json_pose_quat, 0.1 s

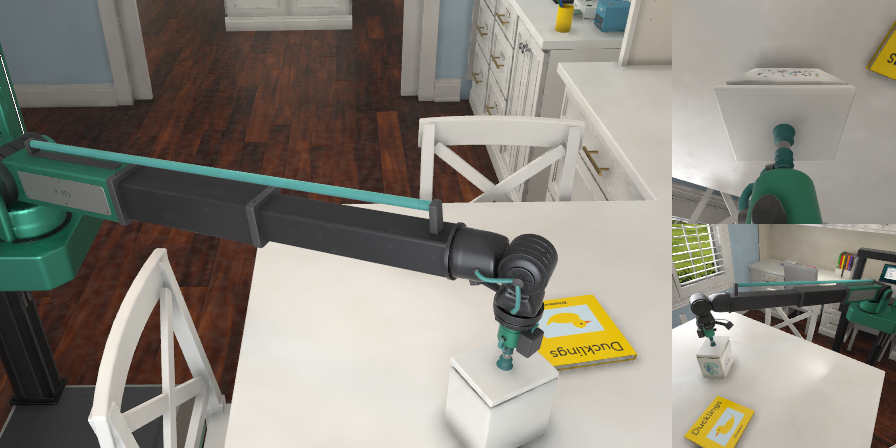R 967 -499 143, -4 2 -100, 74 67 -2, 0. Camera 729 -1252 911, -1 83 -56, 100 0 -2
{"arm": {"position": [0.967, -0.499, 0.143], "rotation": [0.022, -0.406, -0.914, -0.001], "gripper": 0.000}}

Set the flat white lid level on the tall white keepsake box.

{"arm": {"position": [0.970, -0.500, 0.140], "rotation": [0.016, -0.406, -0.914, 0.000]}}
